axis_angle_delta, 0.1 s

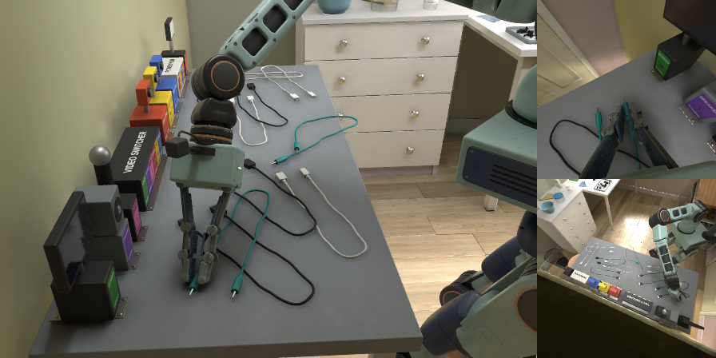R 309 500 823, -32 48 -82, 83 56 0, 10. Base. Camera -175 813 1313, 62 -59 -51, -70 -71 -2

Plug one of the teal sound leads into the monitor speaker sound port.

position: 0.0 0.0 0.8; rotation: -0.95 0.11 0.29 0.3; gripper: 0.0
